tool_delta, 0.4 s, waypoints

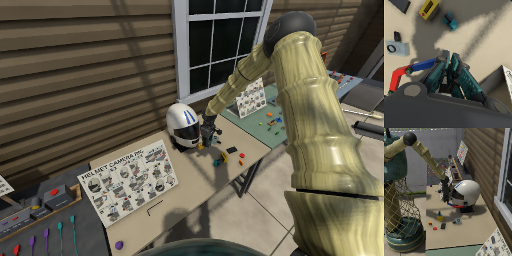R 96 702 681, 0 100 1, -67 1 -74, 6. Base. Head -15 40. Camera 1685, 0 64 77, 100 0 0

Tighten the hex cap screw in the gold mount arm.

R497508500500500569494 B500500500
